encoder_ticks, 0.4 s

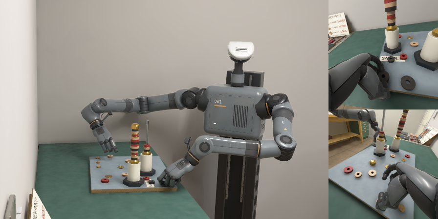R joints -8 75 16 90 115 -90 -36, 413 -485 56, -33 27 -90, 74 67 -7, 23, tips 17 19 108, 26 73 109, 6 44 75, -13 40 67. L joints 57 28 -60 91 56 -54 51, 591 -115 16, -25 -35 -90, -89 45 7, 17, tips 17 -23 108, 26 -68 109, 6 -45 65, -13 -42 58. Torso joints 616. Camera 2174 550 648, -90 -40 -18, -41 91 4
1962,2905,2227,3070,3356,1026,1633,23,17,19,108,26,73,109,6,44,75,-13,40,67,2692,2365,1364,3082,2685,1432,2626,17,17,-23,108,26,-68,109,6,-45,65,-13,-42,58,616

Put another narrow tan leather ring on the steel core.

1949,2886,2225,3015,3342,1003,1557,23,17,19,108,27,73,108,6,44,74,-13,40,67,2691,2365,1364,3081,2685,1433,2625,2,17,-25,107,26,-64,107,6,-45,65,-13,-42,58,616
